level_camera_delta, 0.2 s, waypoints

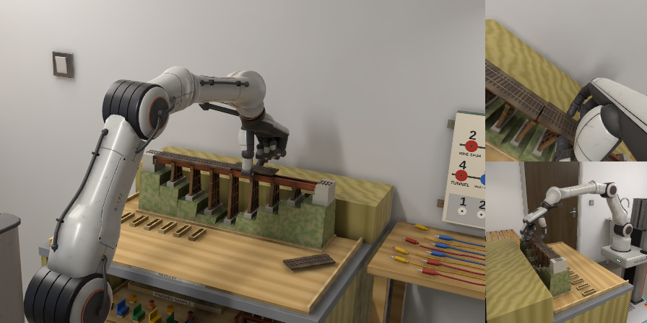R 54 566 1691, 2 100 4, 42 -4 91, 27, tips 23 32 157, 24 99 156, 9 63 94, -14 59 84, -31 58 76. Base. Camera 1597, 1 30 95, 100 -3 0

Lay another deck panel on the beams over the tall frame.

R499510503500500500498t500502500i500498499m500500500r500500500l500500500 B500500500
